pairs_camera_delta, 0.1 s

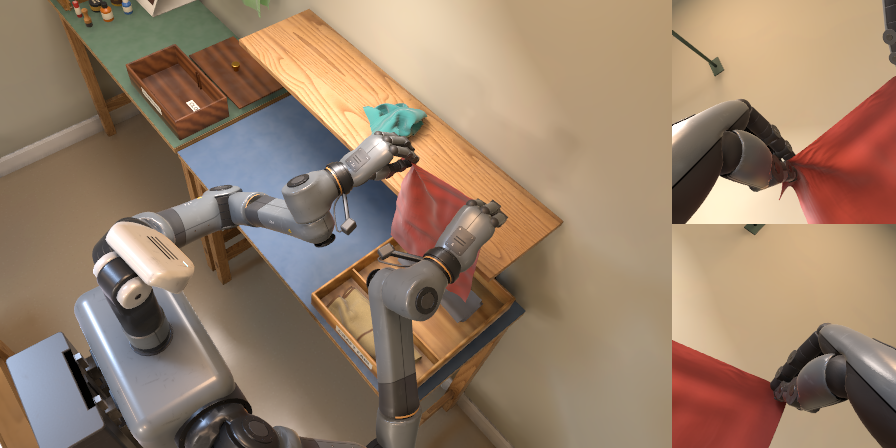R 262 -18 1029, 56 -21 80, 42 -76 -50, 0, tips 15 46 123, 24 51 125, 6 51 127, -13 47 121. L 140 -124 1126, 73 -5 68, -44 74 52, 0, tips 16 -39 125, 24 -55 126, 6 -52 127, -13 -48 121. Base. Camera 2259, 5 -57 -82

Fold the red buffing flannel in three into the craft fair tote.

R: position x=+1 y=-1 z=-2 rotation rx=+0.3 ry=+0.2 rz=-0.1 thumb thumb_x=+6 thumb_y=+31 thumb_z=-16 index index_x=-1 index_y=-18 index_z=-9 middle middle_x=+0 middle_y=-14 middle_z=-8 ring ring_x=+0 ring_y=+0 ring_z=+0 | L: position x=+0 y=-2 z=-1 rotation rx=+0.0 ry=+0.1 rz=-0.1 grip=+1 thumb thumb_x=+6 thumb_y=-36 thumb_z=-18 index index_x=-2 index_y=+22 index_z=-10 middle middle_x=+0 middle_y=+14 middle_z=-8 ring ring_x=-1 ring_y=-1 ring_z=+0 | base forward=+0 left=+0 turn_left=+0.0
